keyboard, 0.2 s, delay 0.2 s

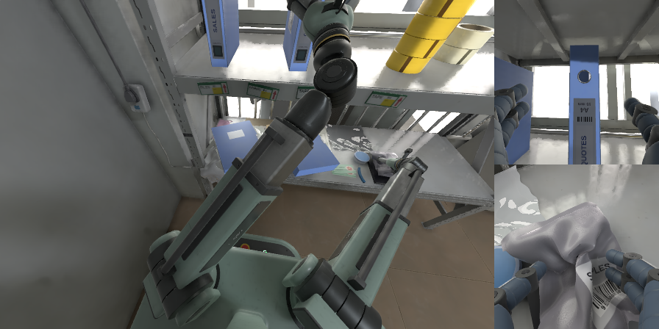R 753 687 545, 39 70 60, 84 0 -54, 70, tips 0 -44 146, 12 43 146, -12 43 146. L 152 32 501, 1 -43 90, 100 4 1, 112, tips 0 65 146, 12 -64 147, -12 -64 147. Camera 741, 0 79 62, 100 0 0

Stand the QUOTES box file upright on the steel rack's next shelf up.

R> a1 r8 s2 L> x1
